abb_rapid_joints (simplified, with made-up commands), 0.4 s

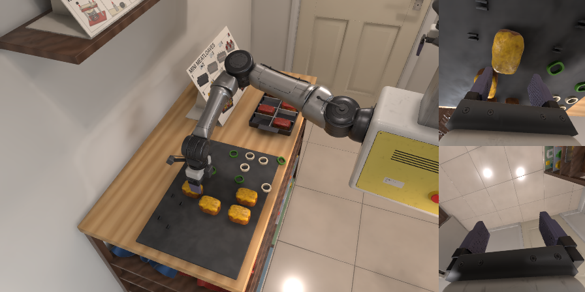R joints 104 8 -89 65 -78 98 -121, 598 5 300, 0 0 -100, 0 100 0, 94. L joints 116 74 85 109 90 69 -90, -196 616 71, 1 0 -100, 100 6 1, 68. Torso joints 411. Base. Camera -783 178 992, 60 36 -72, 47 -88 -5
T_ROB_R: MoveAbsJ [104.0,7.7,-89.1,65.2,-78.5,98.3,-121.5], v10, fine, tool0;
T_ROB_R: g_MoveTo 94.0;
T_ROB_L: MoveAbsJ [116.1,73.6,85.3,109.4,89.7,68.6,-89.6], v10, fine, tool0;
T_ROB_L: g_MoveTo 67.7;
Set_torso [410.7];
Set_base [0.0,0.0,0.0];

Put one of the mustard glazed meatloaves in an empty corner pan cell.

T_ROB_L: MoveAbsJ [115.9,75.4,84.7,104.3,88.4,69.6,-88.4], v60, fine, tool0;
Set_base [-0.1,-0.1,0.0];
